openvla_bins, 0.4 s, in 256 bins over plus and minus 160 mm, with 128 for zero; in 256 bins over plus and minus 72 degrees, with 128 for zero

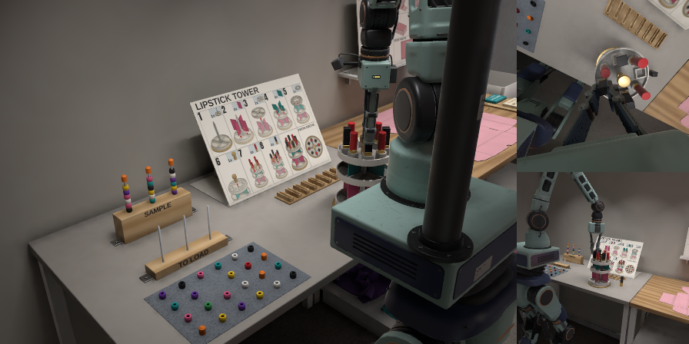R 265 -92 1193, 3 90 43, 7 -43 90, 17. Base. Camera 1408, -3 -90 -43

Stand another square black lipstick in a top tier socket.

128 128 128 128 128 128 56 128 128 128
